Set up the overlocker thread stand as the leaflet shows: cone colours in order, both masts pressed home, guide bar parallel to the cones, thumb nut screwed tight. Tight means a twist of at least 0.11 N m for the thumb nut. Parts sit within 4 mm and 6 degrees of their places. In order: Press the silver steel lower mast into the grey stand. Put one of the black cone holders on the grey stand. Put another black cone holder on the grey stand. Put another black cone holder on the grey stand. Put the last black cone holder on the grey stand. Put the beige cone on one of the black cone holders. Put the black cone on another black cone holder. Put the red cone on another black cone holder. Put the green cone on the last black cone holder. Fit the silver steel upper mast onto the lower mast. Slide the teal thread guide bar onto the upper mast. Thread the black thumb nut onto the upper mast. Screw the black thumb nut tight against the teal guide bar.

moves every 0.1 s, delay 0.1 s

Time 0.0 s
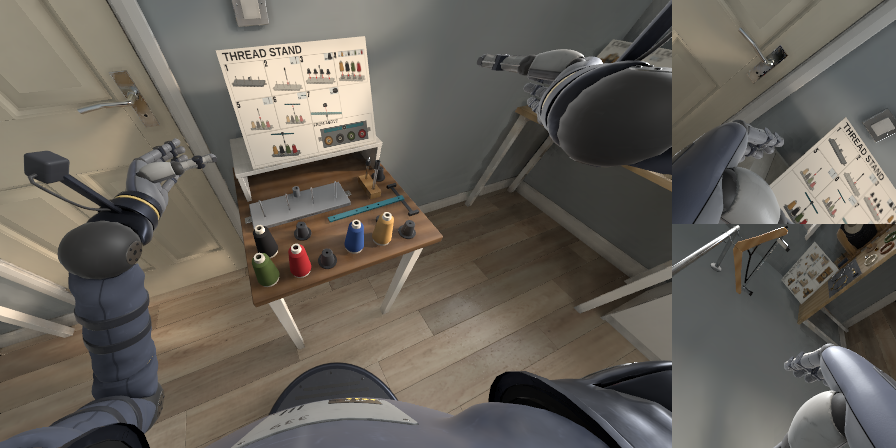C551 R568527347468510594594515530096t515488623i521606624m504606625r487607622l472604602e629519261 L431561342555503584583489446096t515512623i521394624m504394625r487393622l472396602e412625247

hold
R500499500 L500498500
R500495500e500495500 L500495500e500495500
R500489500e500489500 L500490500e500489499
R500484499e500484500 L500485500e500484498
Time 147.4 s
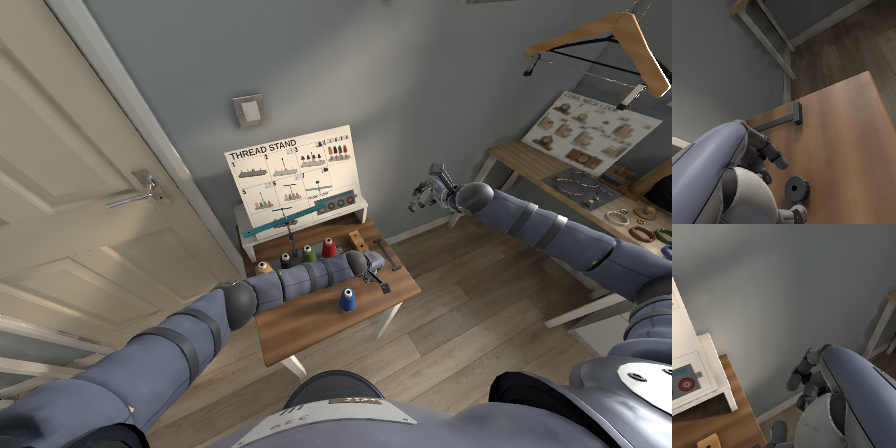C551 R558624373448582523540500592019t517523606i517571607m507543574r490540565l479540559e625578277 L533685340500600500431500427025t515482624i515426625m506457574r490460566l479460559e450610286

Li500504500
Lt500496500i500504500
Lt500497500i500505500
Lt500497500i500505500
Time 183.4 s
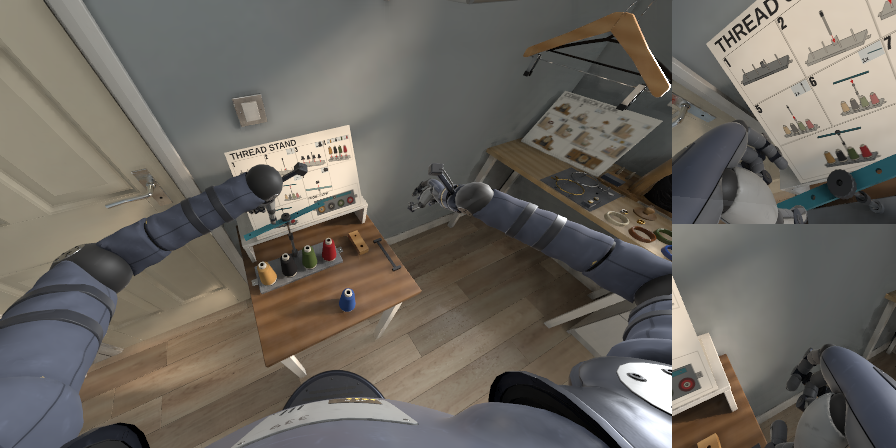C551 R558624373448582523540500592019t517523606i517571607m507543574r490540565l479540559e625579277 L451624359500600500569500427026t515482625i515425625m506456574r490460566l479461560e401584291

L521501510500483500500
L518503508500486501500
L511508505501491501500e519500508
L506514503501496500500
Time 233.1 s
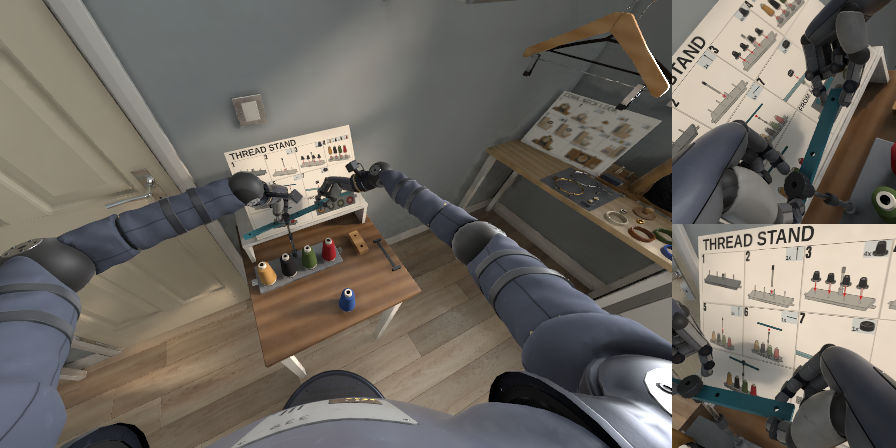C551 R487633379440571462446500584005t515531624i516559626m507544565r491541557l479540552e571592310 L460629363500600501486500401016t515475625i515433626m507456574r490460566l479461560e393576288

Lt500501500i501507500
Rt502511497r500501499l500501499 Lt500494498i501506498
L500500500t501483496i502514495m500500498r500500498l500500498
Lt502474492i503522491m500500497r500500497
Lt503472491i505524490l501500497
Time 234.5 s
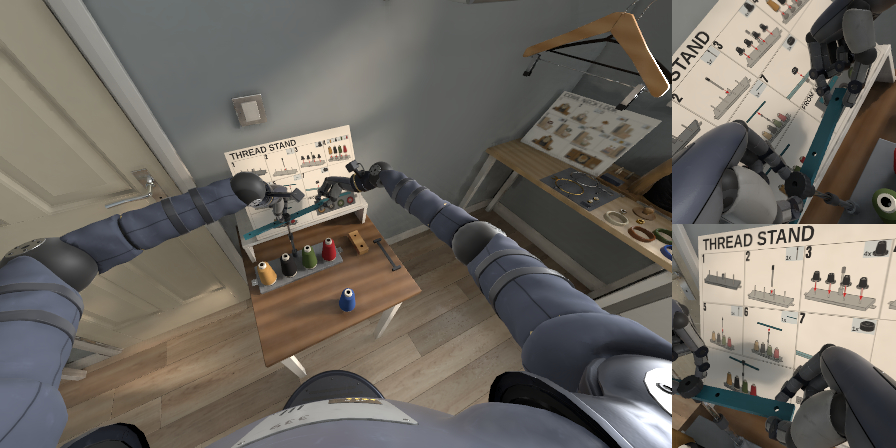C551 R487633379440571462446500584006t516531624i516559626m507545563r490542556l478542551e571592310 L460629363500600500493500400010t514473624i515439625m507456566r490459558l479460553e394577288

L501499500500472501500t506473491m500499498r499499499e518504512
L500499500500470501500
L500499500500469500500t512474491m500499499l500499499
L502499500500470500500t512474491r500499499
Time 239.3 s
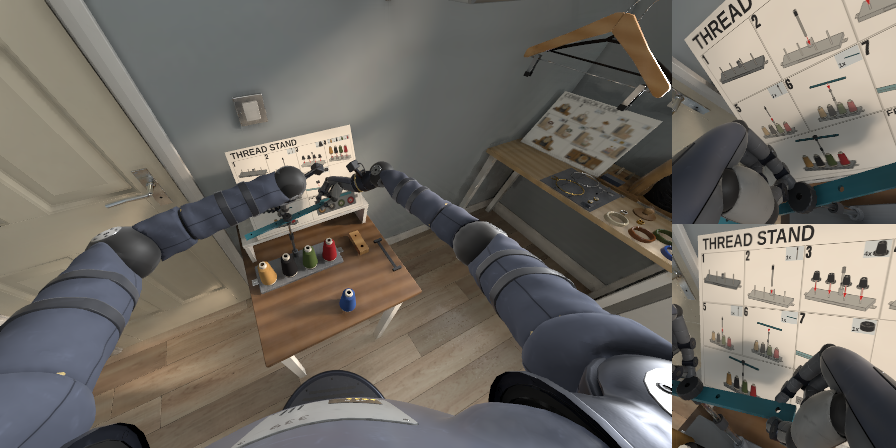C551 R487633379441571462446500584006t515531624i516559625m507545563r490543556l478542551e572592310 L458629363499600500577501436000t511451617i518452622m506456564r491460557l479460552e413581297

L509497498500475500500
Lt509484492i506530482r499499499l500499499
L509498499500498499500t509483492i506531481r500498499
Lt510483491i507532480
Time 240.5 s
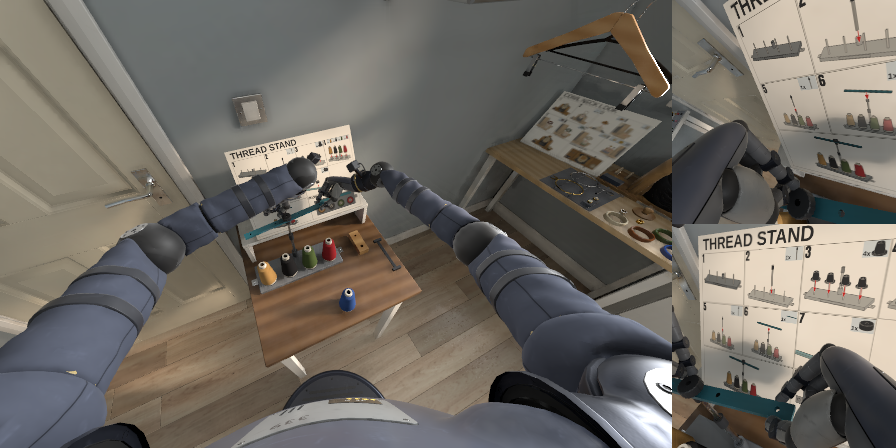C551 R487633379440571462446500584006t516531624i516559626m507545563r490543556l478542551e572592310 L457629363499600500593501462000t510454619i520453624m506455561r490457554l477457549e421583300

L505494499500501500500t504514505i498494502m500501506r500502505l501503503
L505491500500503500500t504521505i497482503m500500506l501501504
L505493499500507500500t504524505i496475502m500500506r500502508l501501505
L503497499500511500500t502516502i497480500m500500506r500501504l500501504
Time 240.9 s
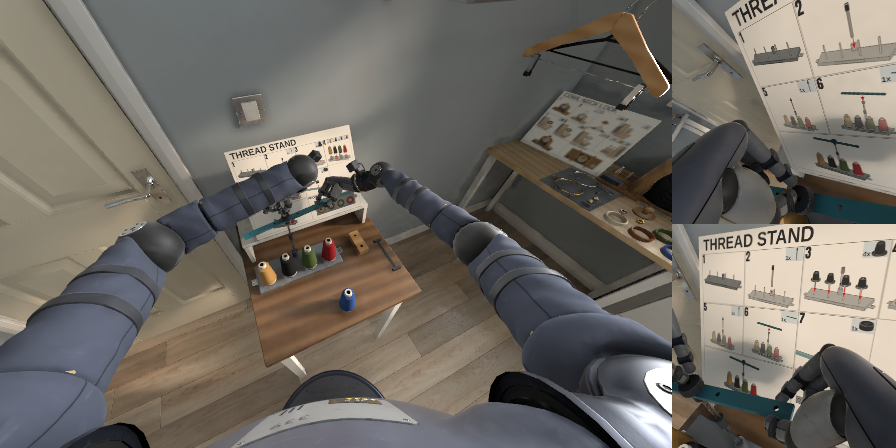C551 R487633379440571462446500584006t517532624i515560626m507545563r490543556l478542551e572592310 L458626363499600500591501459004t513468623i518444627m506456568r490459560l479460554e421582301

Rt501510497i502488496 L502498499500515500500i498487498m500501505l500500502
L502499499500518500500t501502500i498495498r500500502l500500502
R501500500 L502499499500519499500i499498499
R502500500 L503499499500519499500r500500502l500500502
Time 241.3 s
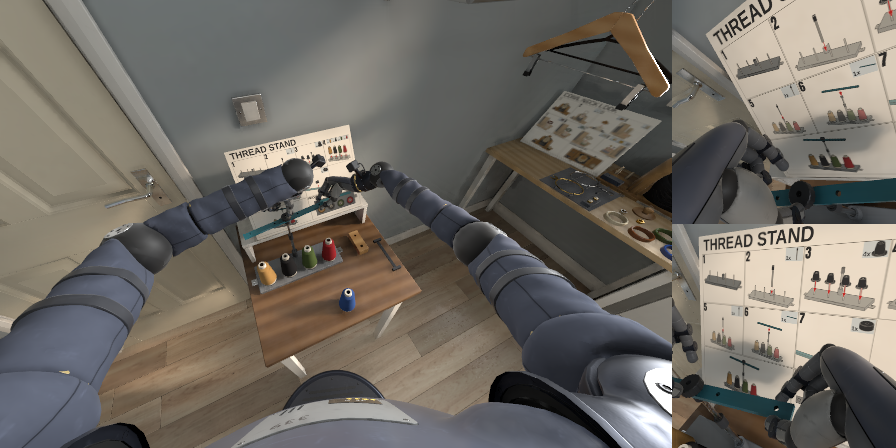C551 R487633379440571462446500584006t517531624i516560626m507545563r490543556l478542551e572592310 L459626363499600500580501440022t514479624i515427626m506457574r490460564l478460558e416581299

L504499499500519500500e484494495
L504499499500519500500r500500501
L503498499500519499500
L503499499500519499500l501501501
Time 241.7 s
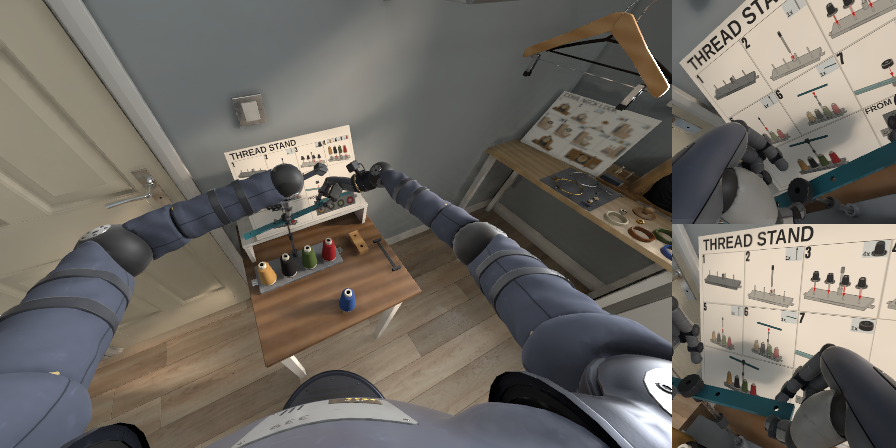C551 R487633379440571462446500584006t517531624i516560626m507545563r490543556l478542551e572593310 L461626363499600500560501420022t515479624i515427625m506457574r490460566l478460559e410580297

L503499499500519500500
L503499499500519500500
L503500499500519499500
L502502499500518499500
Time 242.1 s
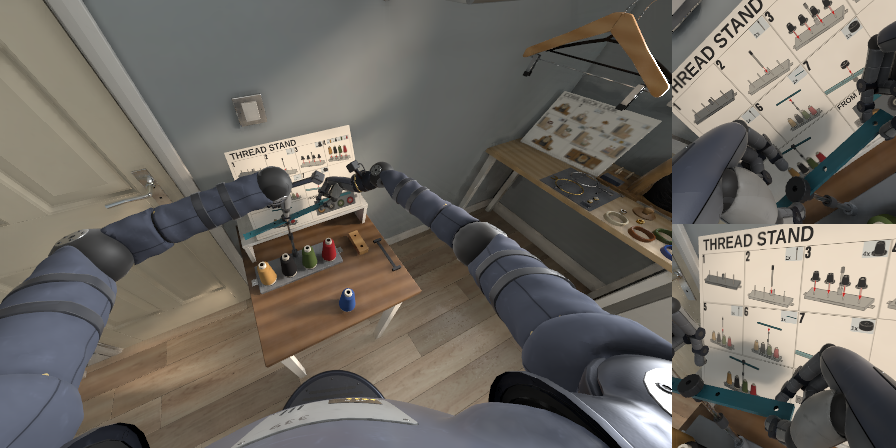C551 R487633379440571462446500584006t517531624i516560626m507545563r490543556l478542551e572593310 L462625363500600500535500406022t515479624i515427625m506457574r490460566l479461560e404579294

L501505499500517500500
L502508499500516500500e489497494
L502509499500514500500
L501507500500510500500
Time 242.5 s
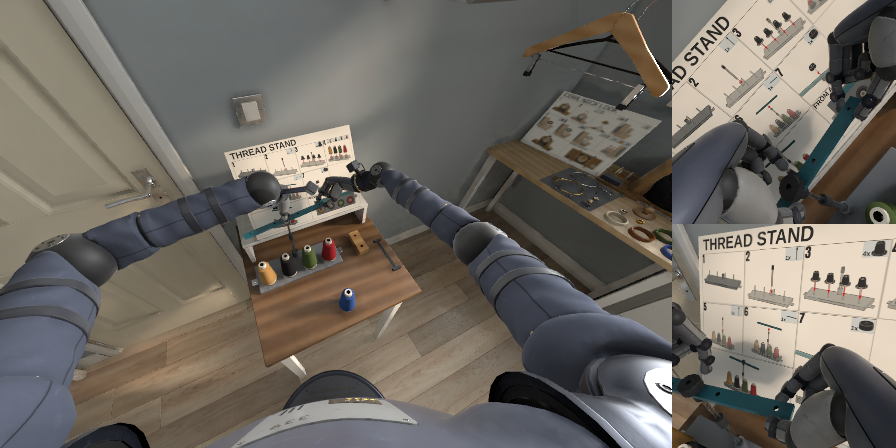C551 R487633379440571462446500584006t517531624i516560626m507545563r490543556l478542551e572592310 L462628362500600500511500401022t515479624i515427625m506457574r490460566l479461560e399578291

L500505500500505499500
Rt500511497i502487496
hold
hold
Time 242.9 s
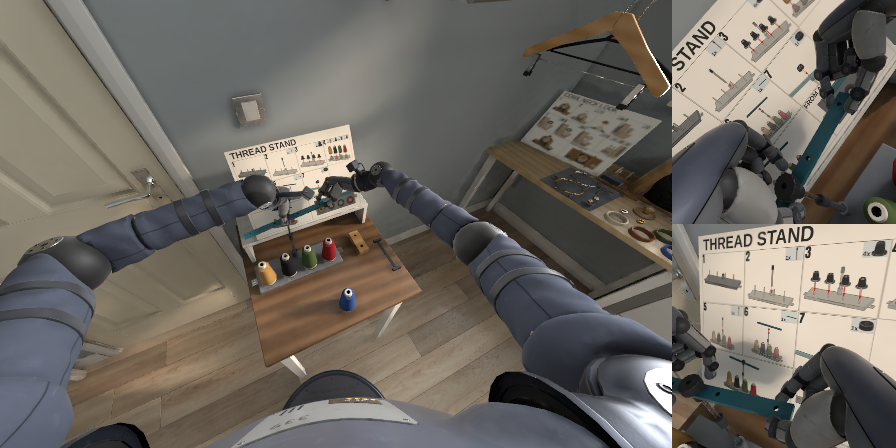C551 R487633379440571462446500584006t516532624i516560626m507545563r490543556l478542551e572592310 L462629362501600500504500400022t515479624i515427625m506457574r490460566l479461560e397578290

R501500501
R499500503500498500500
R497500505500495500500
R497500505500494500500
R496500506500494500500
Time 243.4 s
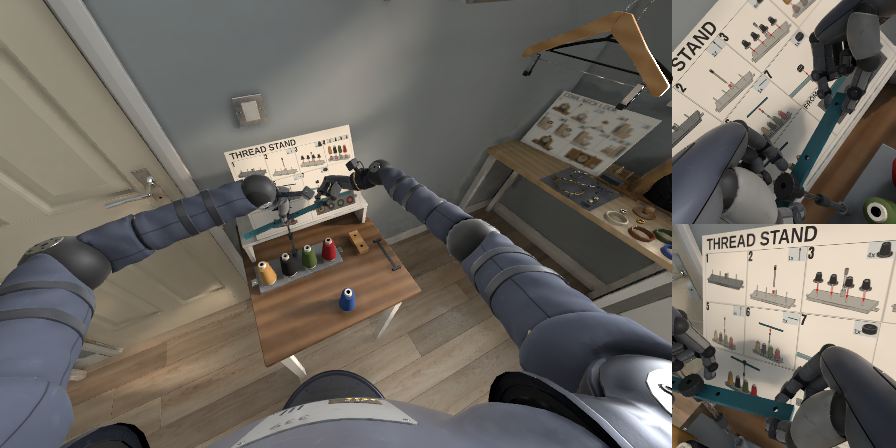C551 R486633380442571459443500582006t516530625i516558626m507545563r490543556l478542551e568592311 L462629362501600500504500400022t515479624i515427625m506457574r490460566l479461560e397578290

R496500506500495499500
R496499506500495500500i501490496
R496499508500494500500
R495500508500494500500i501493497
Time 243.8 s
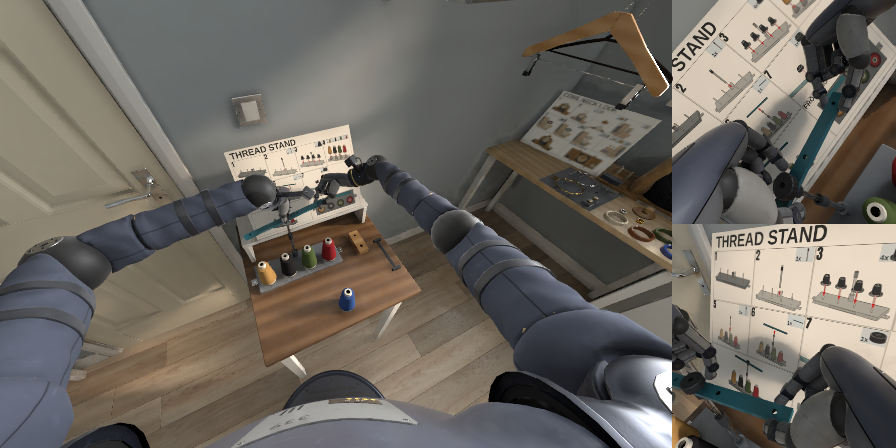C551 R485633382446571455436500577007t517528625i516556625m507545563r490543556l478542551e560588314 L462629362501600500504500400022t515479624i515427625m506457574r490460566l479461560e397578290

R495499506500496500500
R497499503501498500500
R498499502i501495498
Rt499516495
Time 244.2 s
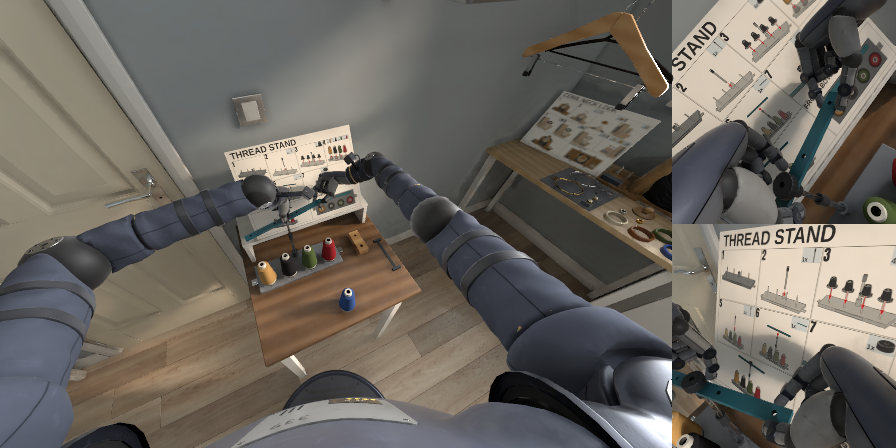C551 R484633383448571452432500573008t517527625i516555624m507545563r490543556l478542551e548582317 L462629362501600500504500400022t515479624i515427625m506457574r490460566l479461560e397578290

hold
R498499503t499522493i501491497
R498499503500500500500t500523493i502490497
Rt499521493i502490496e481486503
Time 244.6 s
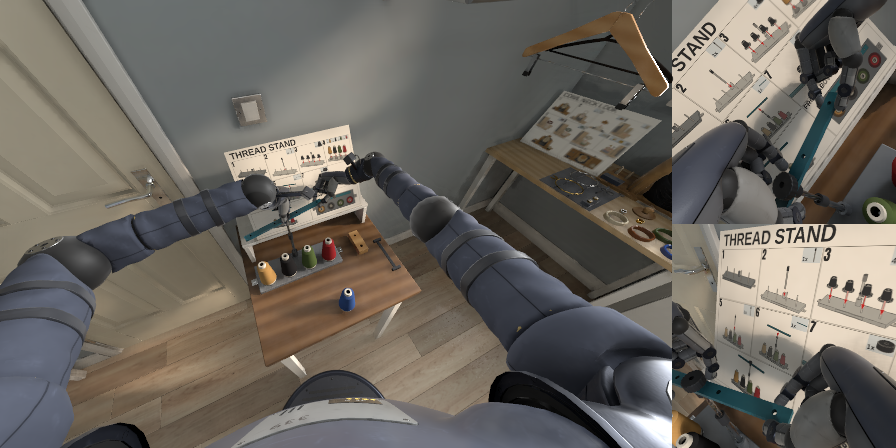C551 R484633383448571452432500573008t517527625i516555625m507545563r490543556l478542551e548581317 L462629362501600500504500400022t515479624i515427625m506457574r490460566l479461560e397578290

R498499502500499500500t499521494
Ri501489496e494495500
hold
hold
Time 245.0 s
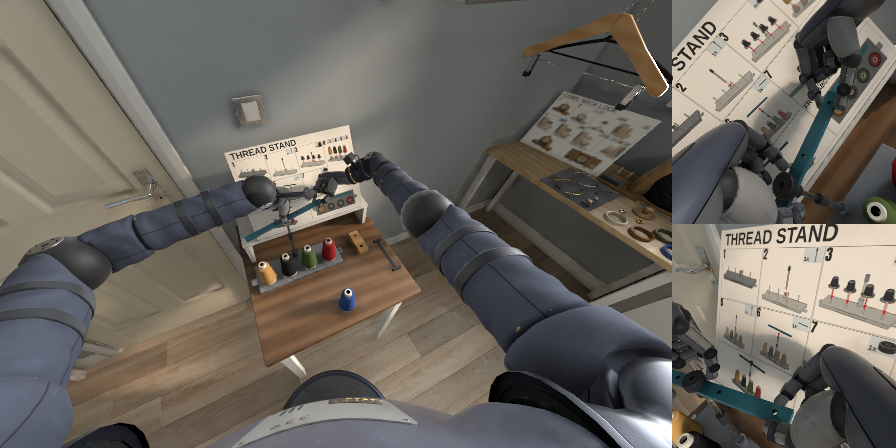C551 R484633383449571451431500572007t517527625i516555625m507545563r490543556l478542551e543578317 L462629362501600500504500400022t515479624i515427625m506457574r490460566l479461560e397578290

hold
hold
R497499503502501498500e511506499
R496499504504501497500e521511497
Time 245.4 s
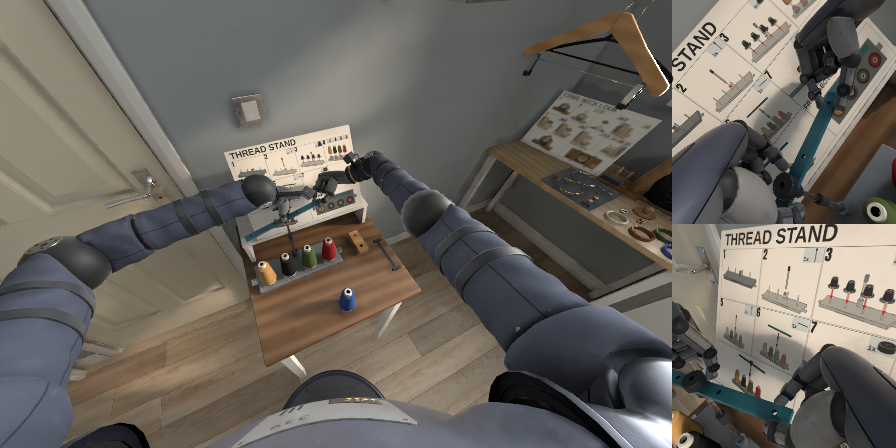C551 R484633383449571451431501573007t517528625i516555625m507545563r490543556l478542551e543578317 L462629362501600500504500400022t515479624i515427625m506457574r490460566l479461560e397578290

R496499504505501496500e519511498
R495498504505501496500e513506499
R494498504505502496500
R494499504504502496500
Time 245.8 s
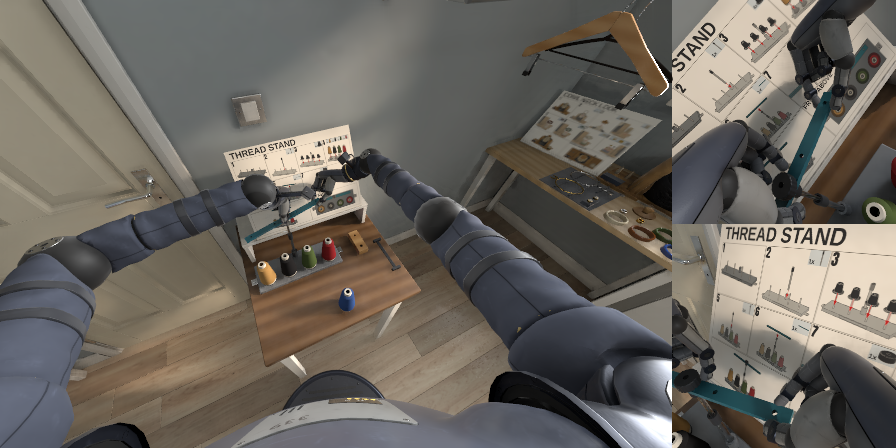C551 R482633384453577457432500573008t516527625i516555625m507545563r490543556l478542551e550582317 L462629362500600500504500400022t515479624i515427625m506457574r490460566l479461560e396578290

R494499504504501496500
R494498504505501496500
R494499504505501496500
R494499504504501496500
